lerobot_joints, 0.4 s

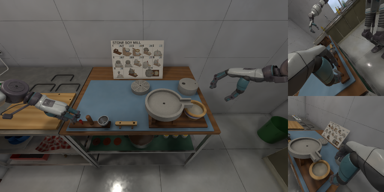R joints 102 85 -86 112 107 -40 -9, 631 -384 224, -1 29 -96, 87 48 14, 68, tips 21 14 153, 30 102 155, 6 102 155. L joints 98 81 -96 102 131 -56 -96, 565 405 79, 14 -13 -98, 8 99 -12, 35, tips 22 -30 153, 30 -85 154, 5 -86 154. Torso joints 473. Base. Head 0 46. Camera 200 0 635, 70 0 -72, 0 -100 0
{"right_j1.pos": 102.5, "right_j2.pos": 85.4, "right_j3.pos": -85.7, "right_j4.pos": 112.1, "right_j5.pos": 107.1, "right_j6.pos": -40.3, "right_j7.pos": -8.5, "right_grip.pos": 57, "right_thumb_x.pos": 21.4, "right_thumb_y.pos": 14.0, "right_thumb_z.pos": 153.2, "right_index_x.pos": 30.2, "right_index_y.pos": 102.3, "right_index_z.pos": 155.1, "right_middle_x.pos": 6.0, "right_middle_y.pos": 102.3, "right_middle_z.pos": 154.7, "left_j1.pos": 98.3, "left_j2.pos": 80.5, "left_j3.pos": -95.9, "left_j4.pos": 102.4, "left_j5.pos": 130.6, "left_j6.pos": -56.0, "left_j7.pos": -96.5, "left_grip.pos": 29, "left_thumb_x.pos": 21.8, "left_thumb_y.pos": -30.2, "left_thumb_z.pos": 153.0, "left_index_x.pos": 29.8, "left_index_y.pos": -85.5, "left_index_z.pos": 154.2, "left_middle_x.pos": 5.4, "left_middle_y.pos": -85.5, "left_middle_z.pos": 154.4, "t1.pos": 472.7, "forward.pos": 0.0, "left.pos": 0.0, "turn_left.pos": 0.0, "pan.pos": 0.0, "tilt.pos": 45.9}

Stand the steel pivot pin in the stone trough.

{"right_j1.pos": 102.5, "right_j2.pos": 85.5, "right_j3.pos": -85.7, "right_j4.pos": 112.1, "right_j5.pos": 107.1, "right_j6.pos": -40.3, "right_j7.pos": -8.5, "right_grip.pos": 57, "right_thumb_x.pos": 21.4, "right_thumb_y.pos": 14.0, "right_thumb_z.pos": 153.5, "right_index_x.pos": 30.2, "right_index_y.pos": 102.9, "right_index_z.pos": 155.0, "right_middle_x.pos": 6.1, "right_middle_y.pos": 102.2, "right_middle_z.pos": 154.7, "left_j1.pos": 98.3, "left_j2.pos": 80.6, "left_j3.pos": -95.9, "left_j4.pos": 102.4, "left_j5.pos": 130.5, "left_j6.pos": -56.0, "left_j7.pos": -96.4, "left_grip.pos": 20, "left_thumb_x.pos": 21.0, "left_thumb_y.pos": -36.2, "left_thumb_z.pos": 153.0, "left_index_x.pos": 29.8, "left_index_y.pos": -80.0, "left_index_z.pos": 154.2, "left_middle_x.pos": 5.5, "left_middle_y.pos": -77.5, "left_middle_z.pos": 154.4, "t1.pos": 472.8, "forward.pos": -0.1, "left.pos": 0.1, "turn_left.pos": 0.0, "pan.pos": 0.0, "tilt.pos": 45.9}
